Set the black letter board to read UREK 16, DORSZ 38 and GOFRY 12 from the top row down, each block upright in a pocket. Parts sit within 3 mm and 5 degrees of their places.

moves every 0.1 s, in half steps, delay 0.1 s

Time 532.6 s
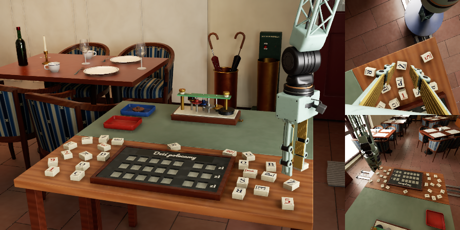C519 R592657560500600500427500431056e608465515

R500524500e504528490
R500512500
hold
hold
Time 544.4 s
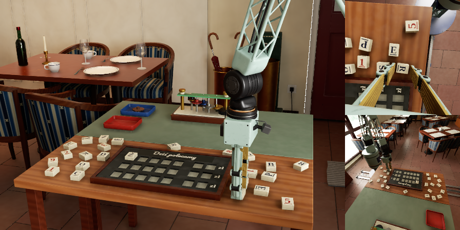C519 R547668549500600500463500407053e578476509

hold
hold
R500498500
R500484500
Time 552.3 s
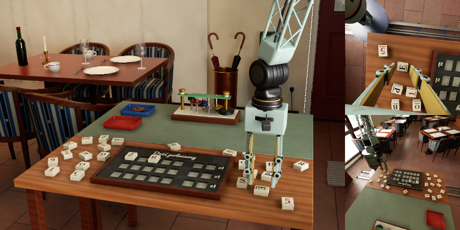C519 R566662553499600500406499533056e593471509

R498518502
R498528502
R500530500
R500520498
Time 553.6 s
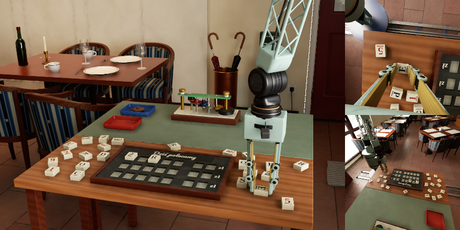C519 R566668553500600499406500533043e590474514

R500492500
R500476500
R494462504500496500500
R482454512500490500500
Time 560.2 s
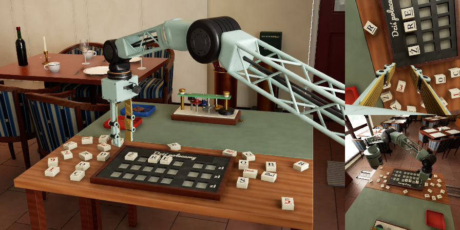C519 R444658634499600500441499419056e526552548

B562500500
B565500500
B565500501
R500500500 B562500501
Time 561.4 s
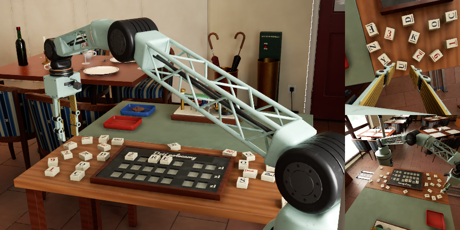C519 R390658651500600500442500419056e469553565

hold
hold
hold
R500506502
R500512502
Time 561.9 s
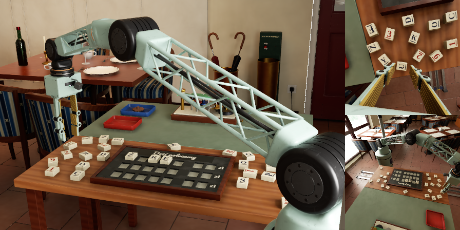C519 R390658651499600500442500419056e470553565

R500518504500502500500
R500520504
R500524504
R500528502
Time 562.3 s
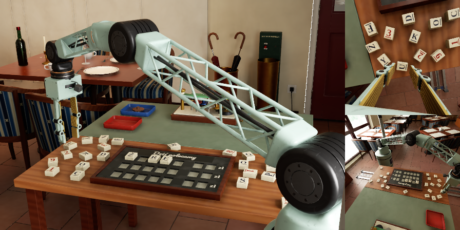C519 R390661651499600500441500419056e469555566

R500528500
R500526500
R500516500
hold
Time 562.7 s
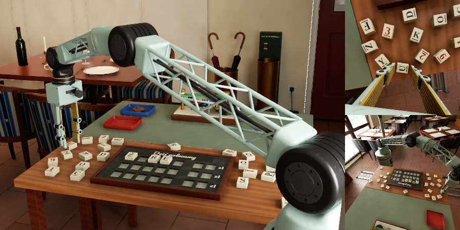C519 R390667651499600500441500419056e469558566

hold
hold
hold
R500500500500500500478
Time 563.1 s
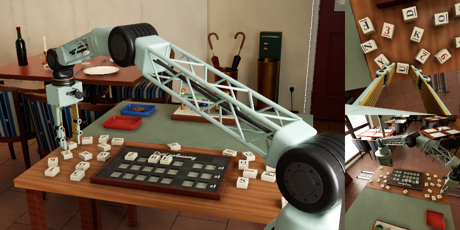C519 R390667651499600500441500419056e469557566

hold
hold
hold
hold
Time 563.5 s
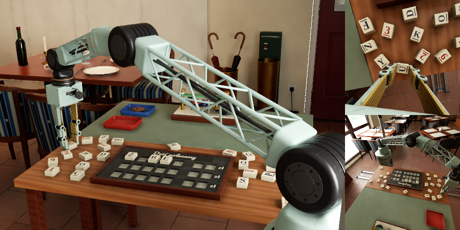C519 R390667651499600500441500419043e469557566

hold
R500492500
R500476500
R506460496
R518452490500498500500
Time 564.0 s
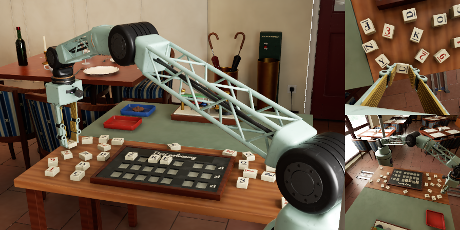C519 R390663651499600500441500419043e469554566

R538458481500496500500
R560468469498492500500
R579478459498490498500
R595488451498488498500
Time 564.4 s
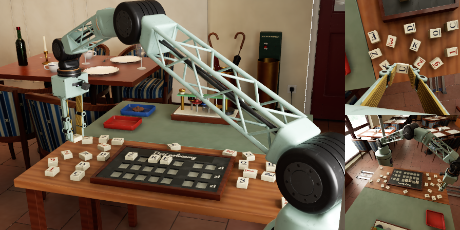C519 R402657646498600501445500416043e477534561

R605494448498488498500
R615498444498486498500
R617496442498486496500
R617498440496486494500
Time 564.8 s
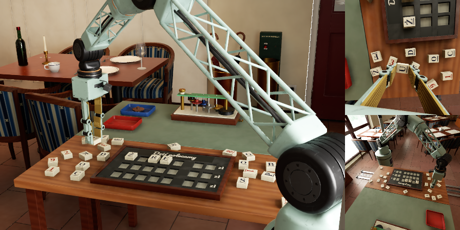C519 R421656636497600502452500412043e487516556

R619498440496486494500
R619500440496484496500
R617498442496484496500
R609500446496486494500
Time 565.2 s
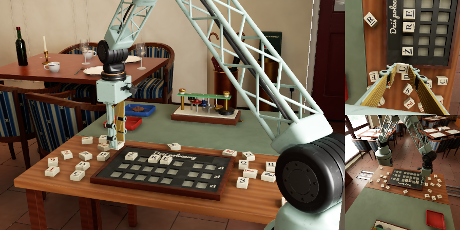C519 R445656623497600502462501408043e500498549

R595500453496488494500
R575506463496492494500
R552512475496494496500
R530520486
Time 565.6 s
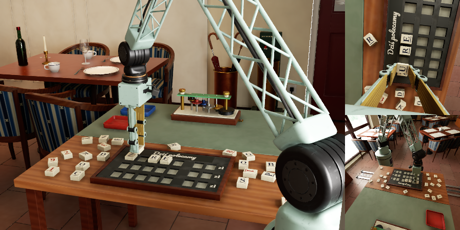C519 R465657613498600501469500405043e512487544

R516522494
R506522498
R500516500
R498508502
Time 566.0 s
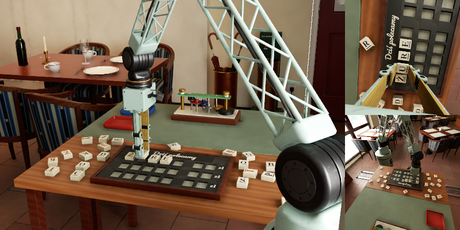C519 R467661612500600500470500405043e511489546

R500502502500498500500
R500500500
hold
hold
hold
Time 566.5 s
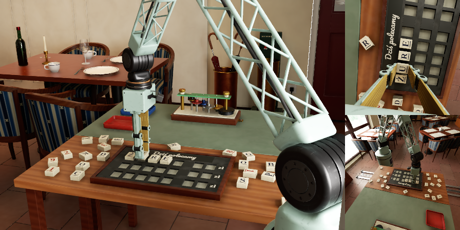C519 R467662612500600500471500404043e511489546

R500502500
R500504502
R500506502500502500500
R500508500
R500510500
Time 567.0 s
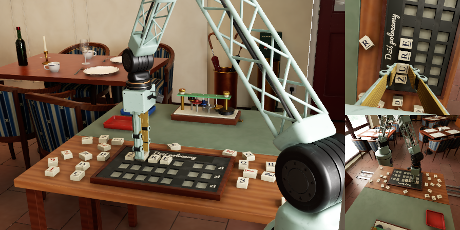C519 R467663612500600500470500405043e510490547

R500512500
R500508500
R500504500
R500500500
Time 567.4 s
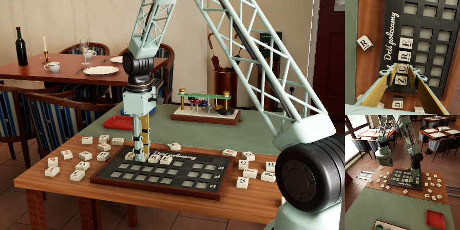C519 R467664612500600500470500405043e510491548

hold
hold
R500500500500500500513
hold
hold
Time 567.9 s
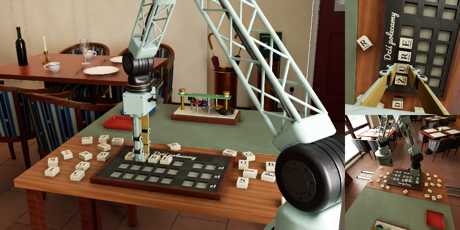C519 R467665612500600500470500405047e510491548

hold
hold
hold
R500492500
R500480500
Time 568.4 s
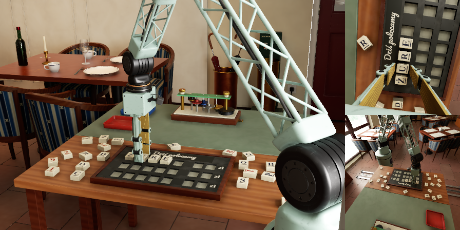C519 R467664612500600500470500405056e510491548

R496472500500504500500
R488474502500512500500
R474480508500526500500
R458486511500544500500
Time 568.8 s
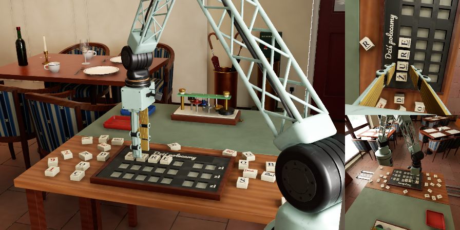C519 R464659613499600500461500408056e510489545

R442492515500562500500
R432498515500572500500
R428500517500576500500
R426500519500578500500
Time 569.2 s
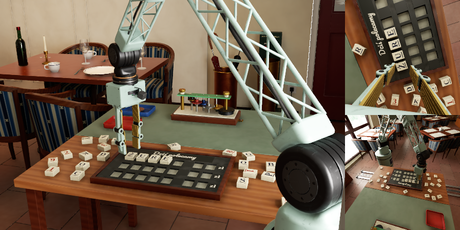C519 R453658616500600500427500431056e505492546

R426502519500578502500
R426502519502580502500
R428500517502580502500
R426500517502578502500
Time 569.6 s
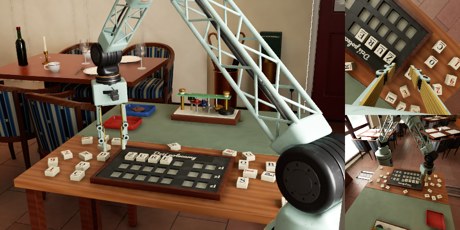C519 R436658620501600499401501489056e495501548

R426502519502578502500
R426504519500578502500
R428506517500578502500
R434512517502572502500
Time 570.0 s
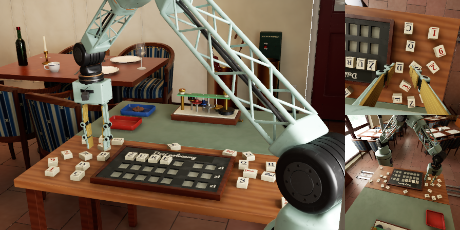C519 R421658624501600499410502544056e486510550

R440516513502562502500
R456518509502546504500
R474516508502528504500
R490508504502514504500
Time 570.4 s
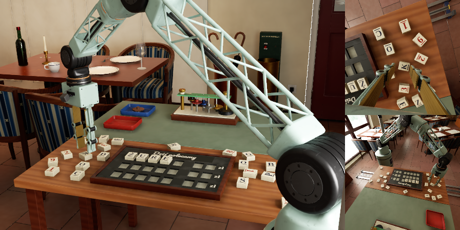C519 R412661626501600499430502571056e481517552

R498504502502504502500
hold
R500500500
R500502500
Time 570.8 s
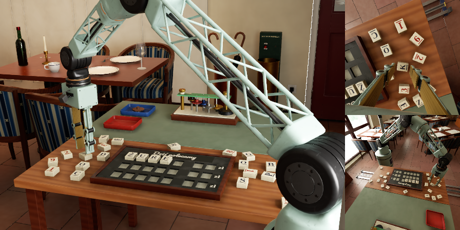C519 R411662626500600500432500573056e480518552

R500512500
R500522500
R498530500
R498526500
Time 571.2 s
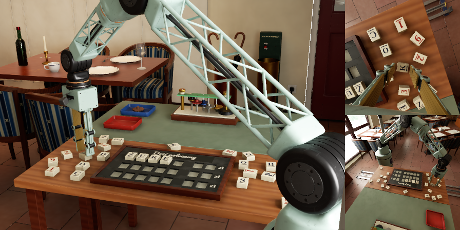C519 R411665626500600500432500573056e480519552

R500516500
hold
hold
hold
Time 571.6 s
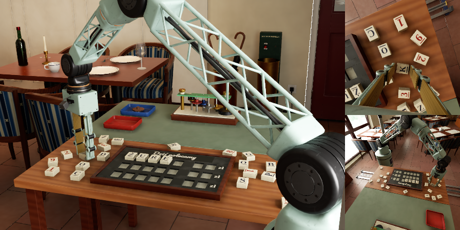C519 R411668626500600500432500573056e479520553

R500500500500500500478
hold
hold
hold
hold
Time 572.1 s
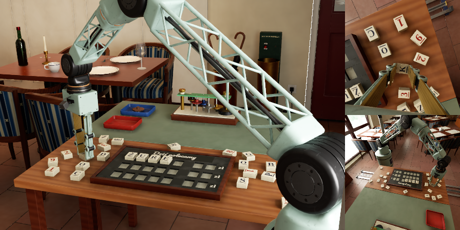C519 R411668626500600500432500573043e479520553

hold
R500496500
R500484500
R502468500500498500500
R510456496500492500500
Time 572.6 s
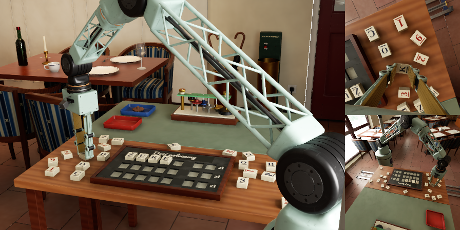C519 R411666626500600500432500573043e480519552

R526454492500482500500
R554462485498466500500
R578472479498450500500
R596486475498436500500
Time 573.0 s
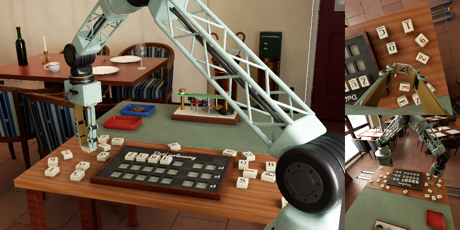C519 R418657624499600500420499560043e487508549

R608494472498428498500
R614500470498424496500
R612500470498424496500
R612500470498424496500
